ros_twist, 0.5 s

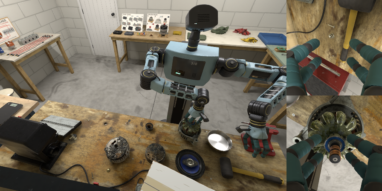R 342 119 153, 0 0 -100, 69 -72 0, 40, tips 19 -28 131, 19 28 131, -19 28 131, -19 -28 131. L 452 420 201, 48 23 -85, -83 -21 -52, 47, tips 19 32 131, 19 -31 131, -19 -31 131, -19 31 131. Base. Camera 932 42 885, -66 -29 -69, -38 93 -3

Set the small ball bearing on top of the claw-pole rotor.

right_twist: {linear: {x: -0.030, y: -0.039, z: 0.152}, angular: {x: 0.30, y: -0.24, z: 0.00}}
right_gripper: {position: 0.040}
right_thumb: {thumb_x: 0.000, thumb_y: 0.000, thumb_z: 0.000}
right_index: {index_x: 0.000, index_y: 0.000, index_z: 0.000}
right_middle: {middle_x: 0.000, middle_y: 0.000, middle_z: 0.000}
right_ring: {ring_x: 0.000, ring_y: 0.000, ring_z: 0.000}
left_twist: {linear: {x: 0.000, y: 0.000, z: 0.000}, angular: {x: 0.00, y: 0.00, z: 0.00}}
left_gripper: {position: 0.047}
left_thumb: {thumb_x: 0.000, thumb_y: 0.000, thumb_z: 0.000}
left_index: {index_x: 0.000, index_y: 0.000, index_z: 0.000}
left_middle: {middle_x: 0.000, middle_y: 0.000, middle_z: 0.000}
left_ring: {ring_x: 0.000, ring_y: 0.000, ring_z: 0.000}
cmd_vel: {linear: {x: 0.000, y: 0.000}, angular: {z: 0.000}}
